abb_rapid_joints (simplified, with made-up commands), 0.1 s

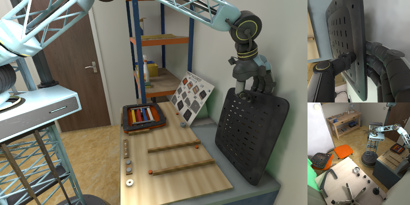R joints -55 53 -22 67 35 43 -27, 731 676 328, 22 34 -91, 59 70 40, 8, tips 0 -18 175, 30 13 178, 0 13 177, -30 13 178. Torso joints 689. Base. Camera 798 -8 588, -60 68 -43, 77 64 -5
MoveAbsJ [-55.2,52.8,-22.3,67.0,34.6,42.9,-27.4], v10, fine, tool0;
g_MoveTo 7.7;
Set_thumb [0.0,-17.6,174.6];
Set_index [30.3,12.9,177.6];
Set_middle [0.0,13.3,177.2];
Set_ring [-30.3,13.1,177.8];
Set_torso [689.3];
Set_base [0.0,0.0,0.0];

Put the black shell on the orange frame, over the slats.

MoveAbsJ [-55.0,52.8,-22.2,66.6,34.2,44.5,-27.4], v20, fine, tool0;
g_MoveTo 0.0;
Set_thumb [0.0,11.7,158.8];
Set_index [30.3,-4.7,170.1];
Set_middle [0.0,-1.6,170.3];
Set_ring [-30.3,-4.8,169.8];
